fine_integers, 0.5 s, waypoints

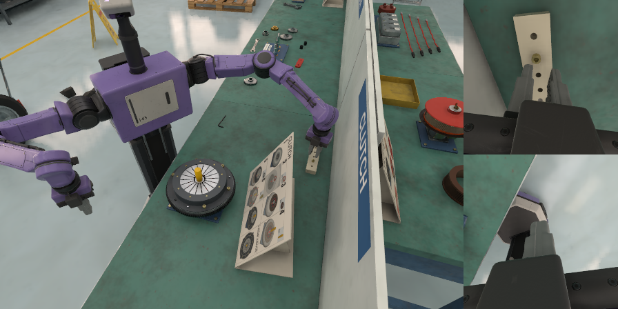R 401 -370 211, -1 1 -100, -20 -98 0, 0. L 582 497 67, -1 0 -100, -95 -31 1, 21. Base. Camera 1044 -258 927, -57 39 -73, 59 81 -2
40083,-36950,21063,-31198,3204,128,0,58161,49697,6743,25377,-18372,-101,2101,0,0,0

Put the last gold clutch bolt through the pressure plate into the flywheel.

39979,-36974,21095,-31194,3203,131,0,58827,49913,3640,25545,-18324,-13,2102,2,-6,-2
